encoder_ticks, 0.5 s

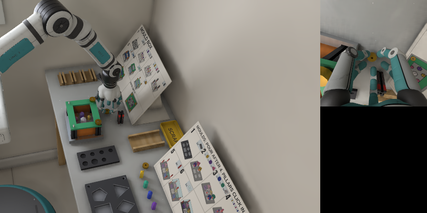R joints -18 56 91 0 33 58, 599 174 37, 0 0 -100, 77 -64 0, 39, tips 0 -27 147, 26 -8 147, 16 22 146, -16 22 147, -26 -8 146. Torso joints 780. Base. Camera 204 -952 1335, 36 60 -72, 92 -36 15
1845,2689,3086,2047,2419,2707,39,0,-27,147,26,-8,147,16,22,146,-16,22,147,-26,-8,146,780,0,0,2048

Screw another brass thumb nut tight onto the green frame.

1846,2714,3083,2046,2397,2695,39,0,-27,147,26,-8,147,16,22,146,-16,22,147,-26,-8,146,780,0,0,2048
